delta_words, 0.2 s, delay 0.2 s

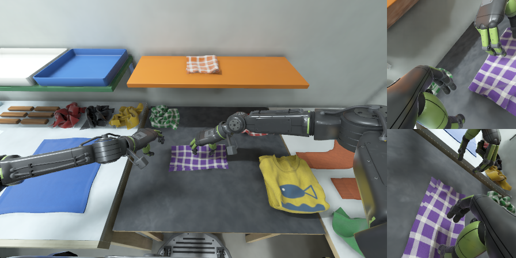R 43 563 355, -3 100 1, -99 -3 14, 50, tips 15 14 124, 24 79 125, 6 79 125, -9 40 66, -22 39 59. L -156 521 354, 12 97 21, -48 24 -84, 46, tips 15 -17 124, 24 -77 125, 6 -77 125, -10 -40 66, -22 -39 60. Base. Camera 607, 0 75 66, 100 0 0

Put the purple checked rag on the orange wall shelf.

R left 21 down 10 away 2 ccw 9 tipright 1 open 1t500500500i500500500m500500500r500500500l500500500 L left 28 up 23 away 5 tipaway 3 cw 2 tipright 1 close 1t500500500i500500500m500501499r500500500l500500500 B500500500
